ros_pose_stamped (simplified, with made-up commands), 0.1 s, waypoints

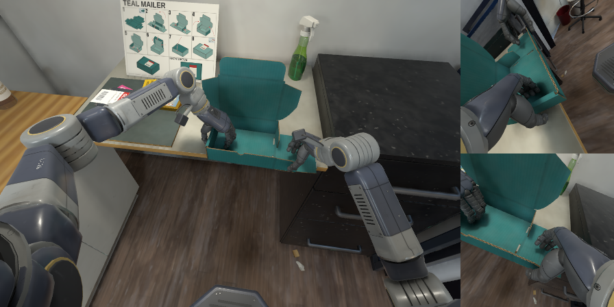R 526 -120 943, 2 34 -94, 100 -5 0, 58, tips 15 10 124, 21 83 125, 4 83 125, -12 84 122, -26 83 111. L 575 123 921, 0 11 -99, -3 99 11, 52, tips 15 -13 124, 21 -80 126, 4 -80 125, -12 -81 121, -28 -83 109. Base. Head 8 52. Camera 104 9 1476, 61 9 -79, 14 -99 0
right_pose: {position: {x: 0.5258, y: -0.1201, z: 0.9426}, orientation: {x: -0.715, y: -0.677, z: -0.125, w: 0.120}}
right_gripper: {position: 0.0576}
right_thumb: {thumb_x: 0.0154, thumb_y: 0.0105, thumb_z: 0.1243}
right_index: {index_x: 0.0211, index_y: 0.0829, index_z: 0.1254}
right_middle: {middle_x: 0.0040, middle_y: 0.0833, middle_z: 0.1251}
right_ring: {ring_x: -0.0125, ring_y: 0.0841, ring_z: 0.1219}
right_little: {little_x: -0.0264, little_y: 0.0826, little_z: 0.1109}
left_pose: {position: {x: 0.5752, y: 0.1228, z: 0.9214}, orientation: {x: -0.014, y: 0.998, z: 0.054, w: 0.001}}
left_gripper: {position: 0.0519}
left_thumb: {thumb_x: 0.0151, thumb_y: -0.0135, thumb_z: 0.1245}
left_index: {index_x: 0.0206, index_y: -0.0804, index_z: 0.1258}
left_middle: {middle_x: 0.0036, middle_y: -0.0804, middle_z: 0.1253}
left_ring: {ring_x: -0.0124, ring_y: -0.0807, ring_z: 0.1213}
left_little: {little_x: -0.0277, little_y: -0.0827, little_z: 0.1095}
base: {forward: 0.0000, left: 0.0000, turn_left: 0.000}
head: {pan: 0.139, tilt: 0.906}

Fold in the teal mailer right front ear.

right_pose: {position: {x: 0.5439, y: -0.1166, z: 0.9422}, orientation: {x: -0.717, y: -0.675, z: -0.116, w: 0.128}}
right_gripper: {position: 0.0582}
right_thumb: {thumb_x: 0.0155, thumb_y: 0.0103, thumb_z: 0.1243}
right_index: {index_x: 0.0212, index_y: 0.0827, index_z: 0.1254}
right_ring: {ring_x: -0.0125, ring_y: 0.0843, ring_z: 0.1219}
right_little: {little_x: -0.0279, little_y: 0.0863, little_z: 0.1090}
left_pose: {position: {x: 0.5740, y: 0.1278, z: 0.9084}, orientation: {x: -0.011, y: 0.997, z: 0.073, w: -0.001}}
left_gripper: {position: 0.0516}
left_thumb: {thumb_x: 0.0152, thumb_y: -0.0140, thumb_z: 0.1246}
left_index: {index_x: 0.0220, index_y: -0.0796, index_z: 0.1261}
left_middle: {middle_x: 0.0036, middle_y: -0.0805, middle_z: 0.1254}
left_ring: {ring_x: -0.0124, ring_y: -0.0808, ring_z: 0.1213}
left_little: {little_x: -0.0272, little_y: -0.0821, little_z: 0.1094}
base: {forward: -0.0003, left: 0.0000, turn_left: 0.000}
head: {pan: 0.137, tilt: 0.906}
